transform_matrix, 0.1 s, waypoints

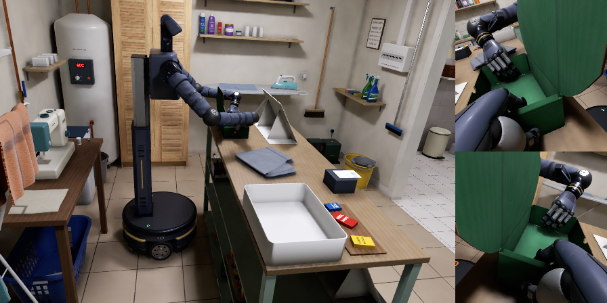R 466 -125 33, -40 16 -90, 6 99 15, 11, tips 17 38 122, 20 64 125, 4 65 125, -12 67 121, -28 67 109. L 469 119 31, -41 -14 -90, 0 99 -15, 6, tips 16 -41 122, 21 -62 124, 5 -62 124, -13 -62 121, -27 -64 109. Base. Camera 2 -2078 769, 20 90 -40, 98 -19 7
right matrix: -0.913 0.061 -0.403 0.466 -0.005 0.987 0.161 -0.125 0.408 0.148 -0.901 0.033; gripper: 0.011; thumb: 0.017 0.038 0.122; index: 0.020 0.064 0.125; middle: 0.004 0.065 0.125; ring: -0.012 0.067 0.121; little: -0.028 0.067 0.109
left matrix: -0.913 0.003 -0.407 0.469 0.065 0.988 -0.138 0.119 0.402 -0.152 -0.903 0.031; gripper: 0.006; thumb: 0.016 -0.041 0.122; index: 0.021 -0.062 0.124; middle: 0.005 -0.062 0.124; ring: -0.013 -0.062 0.121; little: -0.027 -0.064 0.109
base: 0.000 0.000 0.000

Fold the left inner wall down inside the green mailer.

right matrix: -0.909 0.066 -0.411 0.467 -0.008 0.985 0.174 -0.126 0.417 0.162 -0.895 0.033; gripper: 0.000; thumb: 0.018 0.063 0.110; index: 0.020 0.047 0.119; middle: 0.005 0.057 0.122; ring: -0.012 0.065 0.121; little: -0.027 0.066 0.109
left matrix: -0.910 -0.006 -0.414 0.468 0.060 0.987 -0.147 0.120 0.410 -0.158 -0.898 0.030; gripper: 0.001; thumb: 0.010 -0.062 0.111; index: 0.020 -0.043 0.116; middle: 0.005 -0.057 0.122; ring: -0.012 -0.058 0.120; little: -0.027 -0.063 0.110
base: 0.000 0.000 -0.001
